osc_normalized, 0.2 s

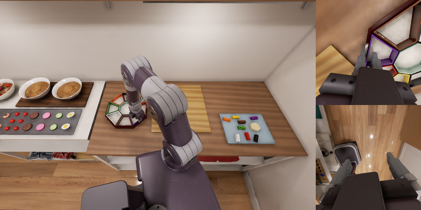R 380 -444 253, 0 0 -100, 0 -100 0, 94. L -83 510 56, 0 1 -100, -54 84 1, 18. Base. Head 78 56. Camera -45 70 844, 12 55 -83, 98 -21 0

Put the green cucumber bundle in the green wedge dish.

[0.000, 0.000, 0.000, 0.000, 0.000, 0.000, -1.00, 0.055, -0.016, 0.088, 0.005, 0.002, -0.014, 0.34, 0.000, 0.000, 0.000, 0.000, 0.000]
